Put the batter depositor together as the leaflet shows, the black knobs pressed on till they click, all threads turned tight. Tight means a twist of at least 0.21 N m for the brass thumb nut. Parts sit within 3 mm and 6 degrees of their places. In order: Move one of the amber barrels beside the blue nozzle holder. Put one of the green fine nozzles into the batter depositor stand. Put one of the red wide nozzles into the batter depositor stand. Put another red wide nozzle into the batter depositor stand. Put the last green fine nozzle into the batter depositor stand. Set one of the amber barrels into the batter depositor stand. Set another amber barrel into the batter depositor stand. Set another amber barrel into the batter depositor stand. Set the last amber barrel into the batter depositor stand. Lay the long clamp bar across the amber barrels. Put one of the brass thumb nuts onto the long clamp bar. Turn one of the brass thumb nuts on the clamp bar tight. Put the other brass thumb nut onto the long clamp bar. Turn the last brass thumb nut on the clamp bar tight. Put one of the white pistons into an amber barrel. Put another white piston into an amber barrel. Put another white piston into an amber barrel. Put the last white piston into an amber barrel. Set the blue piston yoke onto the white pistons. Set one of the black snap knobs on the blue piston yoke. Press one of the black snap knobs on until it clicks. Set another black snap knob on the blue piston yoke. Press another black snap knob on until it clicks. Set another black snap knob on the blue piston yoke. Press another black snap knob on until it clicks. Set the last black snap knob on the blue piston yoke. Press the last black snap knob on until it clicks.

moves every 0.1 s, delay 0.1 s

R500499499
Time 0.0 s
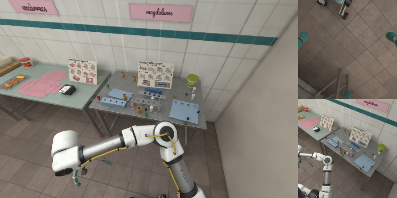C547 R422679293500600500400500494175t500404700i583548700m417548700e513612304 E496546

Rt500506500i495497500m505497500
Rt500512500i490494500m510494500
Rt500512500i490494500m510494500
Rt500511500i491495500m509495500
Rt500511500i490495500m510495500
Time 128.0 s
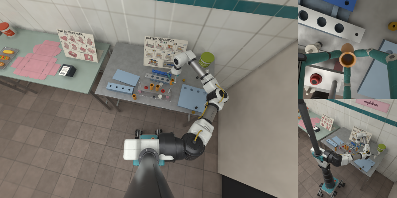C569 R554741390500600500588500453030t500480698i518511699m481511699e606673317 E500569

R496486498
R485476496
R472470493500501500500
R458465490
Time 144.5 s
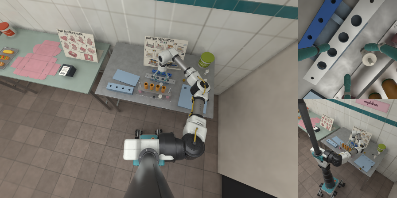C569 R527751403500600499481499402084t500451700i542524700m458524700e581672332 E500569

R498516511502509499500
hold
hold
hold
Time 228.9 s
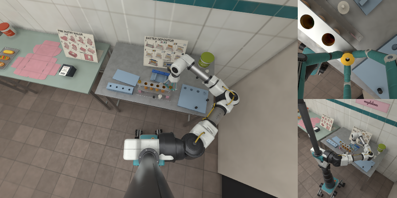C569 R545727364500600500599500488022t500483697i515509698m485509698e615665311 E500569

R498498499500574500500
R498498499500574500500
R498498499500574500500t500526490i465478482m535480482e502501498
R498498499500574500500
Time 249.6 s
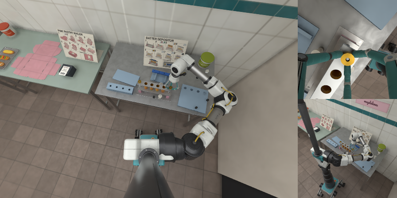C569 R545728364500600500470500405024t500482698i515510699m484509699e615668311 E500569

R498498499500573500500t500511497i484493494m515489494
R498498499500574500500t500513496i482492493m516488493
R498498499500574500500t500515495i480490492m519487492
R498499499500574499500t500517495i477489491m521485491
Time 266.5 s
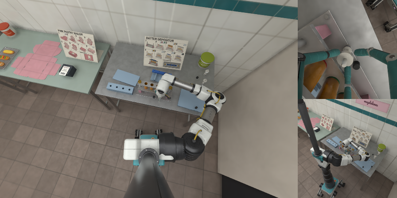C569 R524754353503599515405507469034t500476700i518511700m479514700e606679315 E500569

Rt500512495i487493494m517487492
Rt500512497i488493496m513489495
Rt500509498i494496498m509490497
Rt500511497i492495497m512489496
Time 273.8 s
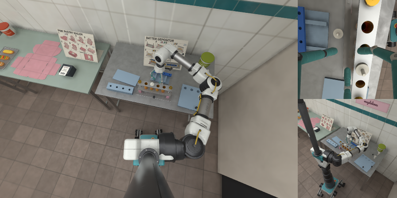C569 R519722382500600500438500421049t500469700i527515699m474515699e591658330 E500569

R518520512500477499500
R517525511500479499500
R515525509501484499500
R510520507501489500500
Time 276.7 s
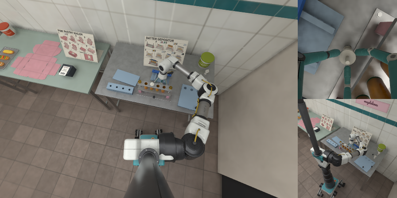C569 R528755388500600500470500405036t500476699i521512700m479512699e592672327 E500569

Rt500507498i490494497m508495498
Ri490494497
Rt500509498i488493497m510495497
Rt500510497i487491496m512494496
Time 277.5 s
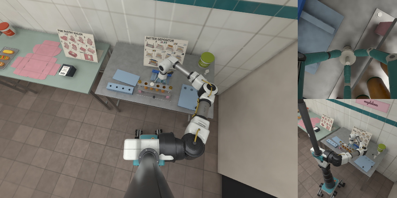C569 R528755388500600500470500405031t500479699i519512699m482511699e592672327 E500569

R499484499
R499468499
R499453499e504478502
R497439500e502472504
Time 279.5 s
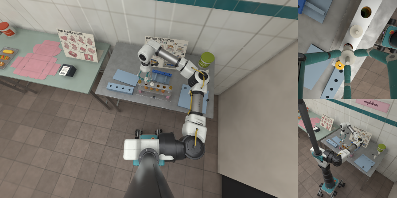C569 R492712377498600499470499405031t500479699i519512699m482511699e572652338 E500569

R499499499
R499501498
R499505498
R498509498
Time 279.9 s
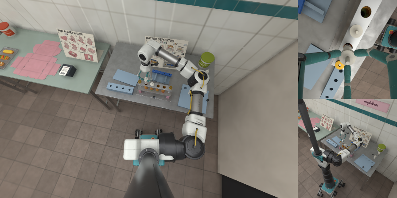C569 R492712377498600499470498405031t500479699i519512699m482511699e572652338 E500569

R498513498
R498517499
R499523499
R499527499
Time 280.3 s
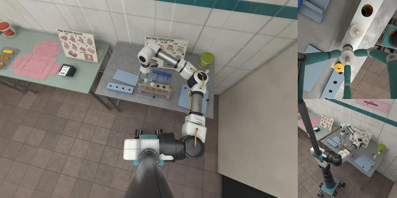C569 R492717377498600499470498405031t500479699i519512699m482511699e572654338 E500569

R499529498
R499526498i486489495m513494496
R499520499
R499512499
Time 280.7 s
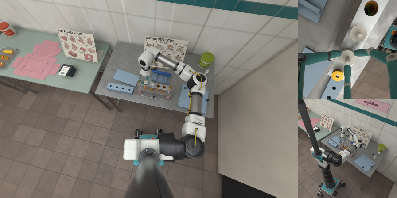C569 R492726376499600499470498405031t500479699i520511699m482511699e572659337 E500569

hold
R499502499
hold
hold
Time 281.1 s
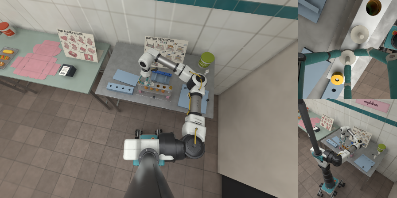C569 R492729376498600499470498405031t500479699i520511699m482511699e572661337 E500569

Ri485490495m511493496
Rt500508498i489493496m509494497
Rt500503499i496497499m503498499
Rt500499500i501500500m500501500
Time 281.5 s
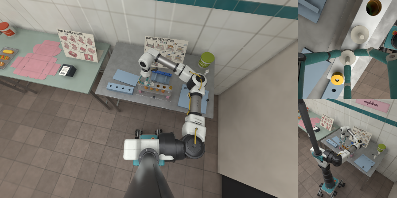C569 R492729377498600499470498405031t500478699i520511699m482511699e572661337 E500569

Rt500499500i501500500m499501500
Rt500498500i502501500m499501500
Rt500498500i502501500m498501500
Rt500494500i505503500m495503500
Rt500494500m494503500
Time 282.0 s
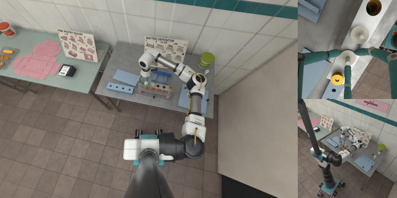C569 R492729377498600499470498405036t500476699i522513699m480512699e572661337 E500569

hold
Rm497501501
hold
hold
R499498498t500499501
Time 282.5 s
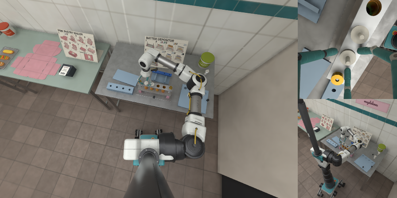C569 R492729377498600499470498405049t500470699i527515699m473516700e572661337 E500569

R499492498
R499484498501500499500
R504470499
R512461499501500498500
R531466499
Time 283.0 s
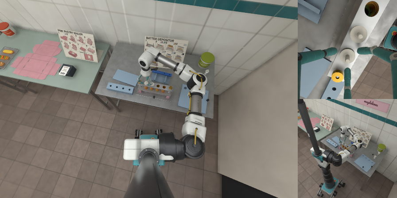C569 R492725376499600499470499405050t500469700i527515699m473516700e572659337 E500569

R550478499
R565492500
R571499500
R572504500
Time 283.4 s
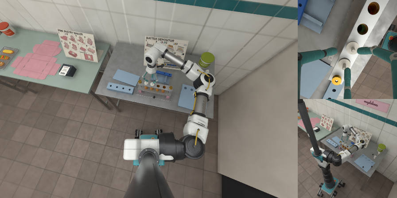C569 R506716377500600500470500405050t500469700i527515699m473516700e584654334 E500569

R571506500
R571508500
R570510499
R570513499
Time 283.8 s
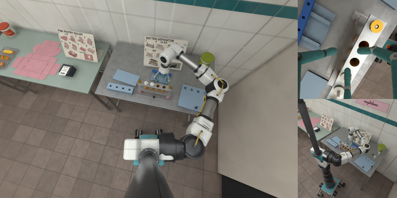C569 R529718377500600500470500405050t500469700i527515699m473516700e600656325 E500569

R570515499
R569517500
R569519500
R569520500e531502466
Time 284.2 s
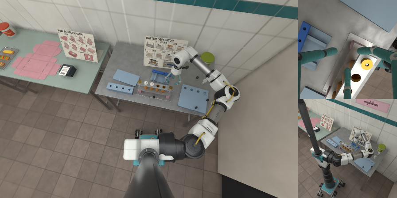C569 R552723377500600500470500405050t500469700i527515699m473516700e614658314 E500569

R569519500
R569519500
R569520500
R569520500
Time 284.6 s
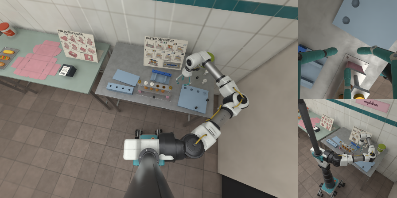C569 R574730378500600500470500405050t500469700i527515699m473516700e623659303 E500569

R568519500
R565518499
R559516499
R546513499
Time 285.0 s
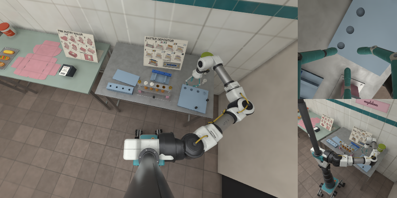C569 R597737378500600499470499405050t500469700i527515699m473516700e628660295 E500569

R532508499
R517504500
R507501499
R501499499
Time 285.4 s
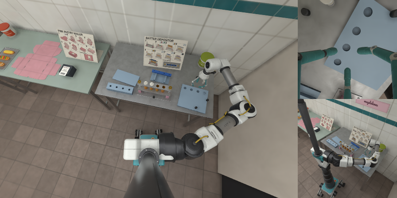C569 R609741378500600500470500405050t500469700i527515699m473516700e629661291 E500569

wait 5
R498498499
hold
hold
B503497500
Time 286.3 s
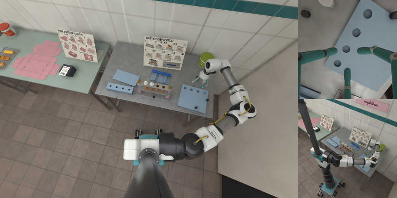C569 R610741378500600500470500405050t500469700i527515699m473516700e630661291 E500569

B510488499
B520476498
B528465497
B534458496
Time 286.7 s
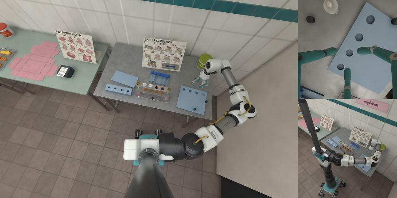C569 R613740379501600500470500405050t500469700i527515699m473516700e633661291 E500569

B535458496
B531463496
B524472497
B515484499
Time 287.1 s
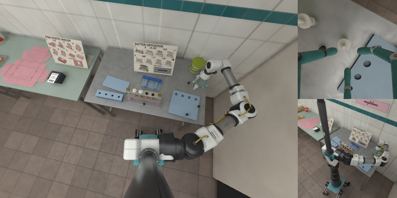C569 R610742378499600499470499405050t500469700i527515699m473516700e626661289 E500569

hold
hold
hold
hold
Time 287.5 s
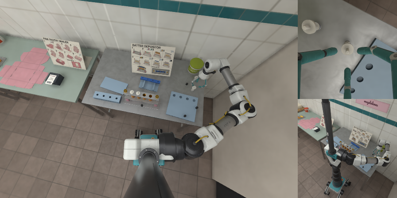C569 R607741378500600500470500405050t500469700i527515699m473516700e627661292 E500569

hold
hold
hold
hold
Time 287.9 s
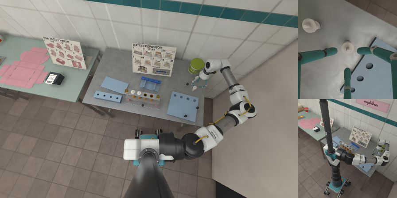C569 R610741378500600500470500405050t500469700i527515699m473516700e630661291 E500569

hold
hold
R499501498
R499503498
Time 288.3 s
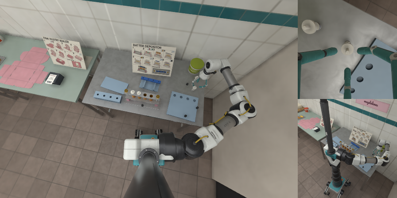C569 R610741378500600500470500405050t500469700i527515699m473516700e629661291 E500569

R500506497
R500506497
hold
hold
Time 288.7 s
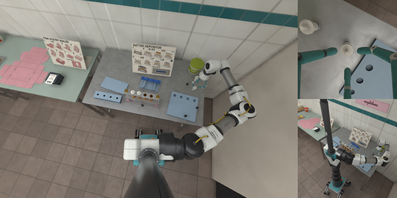C569 R610743378500600500470500405050t500469700i527515699m473516700e630662291 E500569

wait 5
R500498499
hold
hold
hold
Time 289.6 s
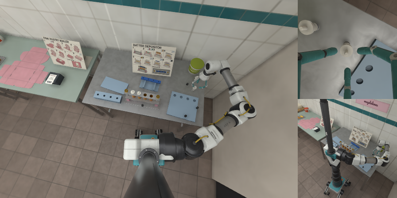C569 R611744378500600500470500405050t500469700i527515699m473516700e630662291 E500569

R498505499
R497513500
R496523500
R497530500
R498528500
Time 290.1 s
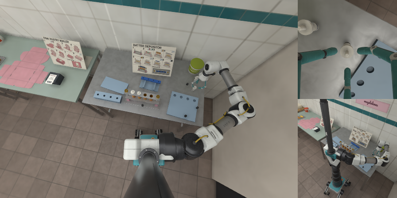C569 R610747378500600500470500405050t500469700i527515699m473516700e629663291 E500569

R499522499501500500500
R499512499
hold
hold
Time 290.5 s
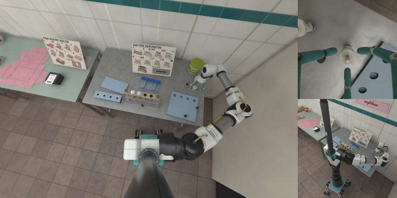C569 R610755378500600500470500405050t500469700i527515699m473516700e628666292 E500569

Rt500504500i498499500m503498500
Rt500506500i496498500m505497500
Rt500506500i496498500
Rt500506500i496498500m505497500
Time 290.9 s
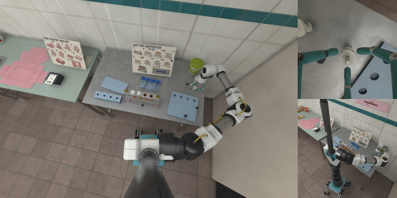C569 R610756378500600500470500405043t500473700i525514699m476514700e628666292 E500569

Ri496498500
Rt500503499i498499499m502498499
Rt500509497i490494497m510494497
Rt500512496i486491495m514492495
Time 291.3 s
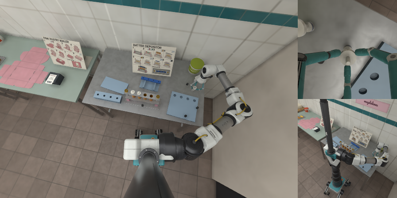C569 R610756378500600500470500405034t500478700i521512699m480512700e629666292 E500569

Rt500512496i485491495m515492495
Rt500512497i484490495m515491495
Rt500512497i483490495m515491495
Ri483489494m516490494
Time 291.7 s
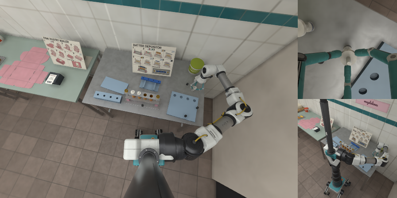C569 R610756378500600500470500405031t500480699i520512699m482511699e628666292 E500569

Rt500513496
hold
hold
R498492499i482488494m517491494
R494485498
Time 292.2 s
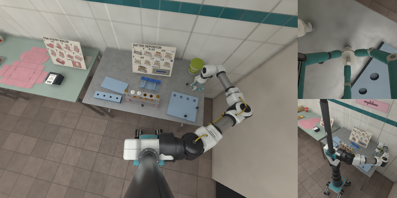C569 R610756378500600500470500405030t500480699i520512699m482511699e628666292 E500569

R482475495t500514496i481488493m518490494
R467469491m518489493
R451466487i480487493m519489493
R440467485499500500500t500515496
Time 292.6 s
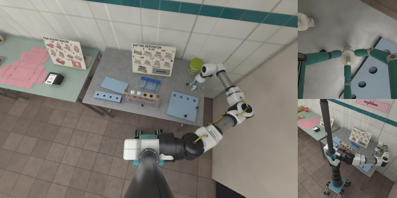C569 R606750377500600501470501405030t500480699i520512699m482511699e629664291 E500569

R434468484
R432469484
R432469483e491493516
R432469482t500514496i482488493m518490494e488492520
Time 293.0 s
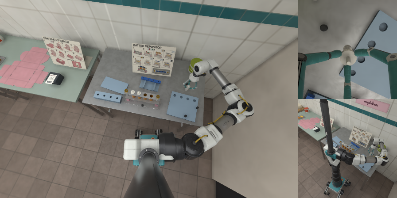C569 R586740373500600500470500405030t500480699i520512699m482511699e628662294 E500569

R432469482
R431469482t500513496i483489494m516491494
R431469483
R432469483
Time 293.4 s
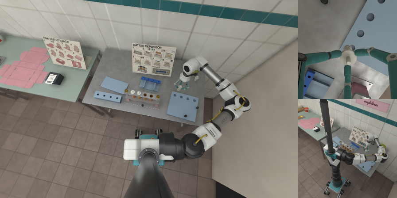C569 R564730368500600500470500405030t500480699i520512699m482511699e623660302 E500569

R432469483i481488493m517490494
R432469483
R432469483
R432470482e463489533
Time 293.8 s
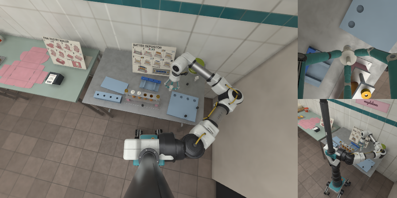C569 R542720363500600500470500405030t500480699i520512699m482511699e614658313 E500569

R431474482e459489533
R429478482e455490533
R428485482e450493532
R428492482e447496530
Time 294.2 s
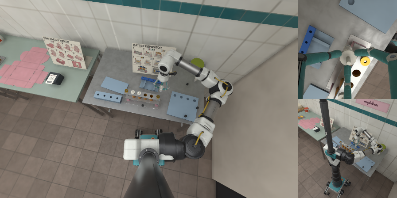C569 R520712357500600500470500405030t500480699i520512699m482511699e601654324 E500569

R430498482499500501500
R436503483
R450504487498500501500
R465504491
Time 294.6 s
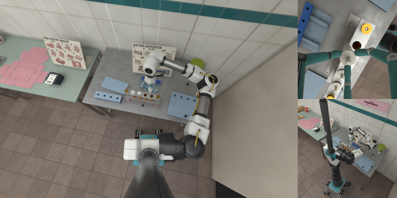C569 R498711352500600499470499405030t500480699i520512699m482511699e583653334 E500569

R480503494
hold
R497500498500500501500
hold
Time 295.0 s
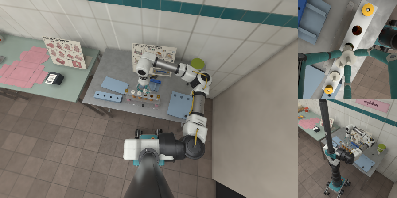C569 R490712350500600498470498405030t500480699i520512699m482511699e576654337 E500569

hold
R500502497
R501506496
R501511496501500499500
